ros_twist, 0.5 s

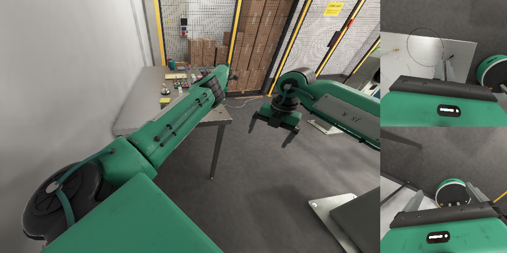R 576 54 955, 0 0 -100, 0 -100 0, 110. L 844 389 878, 12 -5 -99, -71 -70 -5, 6. Camera 122 55 1295, 59 49 -64, 64 -77 0

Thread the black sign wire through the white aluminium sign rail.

right_twist: {linear: {x: 0.000, y: 0.001, z: 0.000}, angular: {x: 0.00, y: 0.00, z: 0.00}}
right_gripper: {position: 0.110}
left_twist: {linear: {x: 0.009, y: 0.009, z: -0.081}, angular: {x: 0.13, y: 0.06, z: -0.19}}
left_gripper: {position: 0.013}
